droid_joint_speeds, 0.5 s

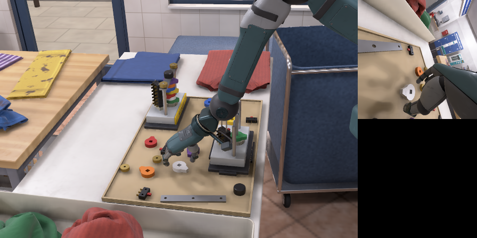R joints 43 48 112 -23 -33, 469 -386 38, -10 -35 -93, 96 -29 1, 40, tips 15 9 124, 15 84 125, 7 44 74. Torso joints 695. Base. Camera 932 547 805, -38 -77 -52, -88 48 -5

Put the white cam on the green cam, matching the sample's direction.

[-0.02, 0.09, 0.03, -0.23, -0.29, 0.59, 0.000, 0.000, 0.000, 0.000, 0.000, 0.000, 0.000, 0.000, 0.000, 0.000, 0.000, 0.000, 0.000]
